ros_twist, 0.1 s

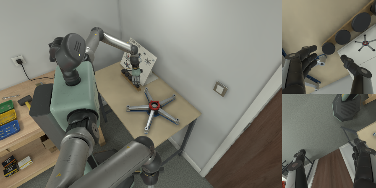R 307 -411 327, 0 0 -100, 10 100 0, 126, tips 0 -75 145, 23 74 147, 0 74 147, -23 74 147. L 448 462 108, 8 -4 -100, 42 91 0, 64, tips 0 41 145, 23 -40 147, 0 -40 147, -23 -40 146. Base. Camera 226 -628 1165, 15 65 -74, 97 -23 -1

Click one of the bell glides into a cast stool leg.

right_twist: {linear: {x: 0.000, y: 0.000, z: 0.000}, angular: {x: 0.00, y: 0.00, z: 0.00}}
right_gripper: {position: 0.126}
right_thumb: {thumb_x: 0.000, thumb_y: 0.000, thumb_z: 0.000}
right_index: {index_x: 0.000, index_y: 0.000, index_z: 0.000}
right_middle: {middle_x: 0.000, middle_y: 0.000, middle_z: 0.000}
right_ring: {ring_x: 0.000, ring_y: 0.000, ring_z: 0.000}
left_twist: {linear: {x: -0.014, y: 0.005, z: -0.064}, angular: {x: 0.00, y: 0.00, z: 0.00}}
left_gripper: {position: 0.065}
left_thumb: {thumb_x: 0.000, thumb_y: 0.000, thumb_z: 0.000}
left_index: {index_x: 0.000, index_y: 0.000, index_z: 0.000}
left_middle: {middle_x: 0.000, middle_y: 0.000, middle_z: 0.000}
left_ring: {ring_x: 0.000, ring_y: 0.000, ring_z: 0.000}
cmd_vel: {linear: {x: 0.000, y: 0.000}, angular: {z: 0.00}}
